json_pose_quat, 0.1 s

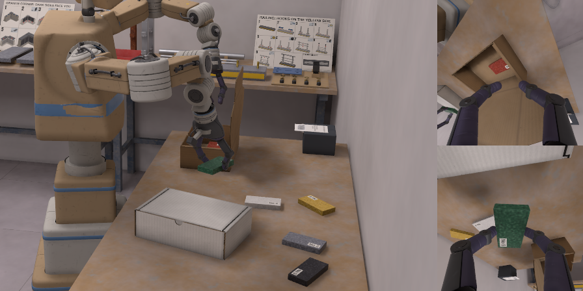R 363 -300 137, 24 24 -94, -72 70 -1, 43, tips 0 -29 145, 0 30 146. L 444 243 158, 7 -41 -91, 74 63 -23, 30, tips 0 24 146, 0 -23 147. Base. Camera 95 -1942 786, 15 93 -34, 99 -15 3
{"right": {"position": [0.363, -0.300, 0.137], "rotation": [0.160, -0.385, 0.907, 0.062], "gripper": 0.043, "thumb": [0.000, -0.029, 0.145], "index": [0.000, 0.030, 0.146]}, "left": {"position": [0.444, 0.243, 0.158], "rotation": [0.117, 0.393, 0.894, -0.179], "gripper": 0.030, "thumb": [0.000, 0.024, 0.146], "index": [0.000, -0.023, 0.147]}, "base": [0.000, 0.000, 0.000]}

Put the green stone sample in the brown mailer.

{"right": {"position": [0.352, -0.248, 0.137], "rotation": [0.155, -0.440, 0.881, 0.077], "gripper": 0.028, "thumb": [0.000, 0.006, 0.129], "index": [0.000, -0.019, 0.120]}, "left": {"rotation": [0.118, 0.393, 0.894, -0.179]}}
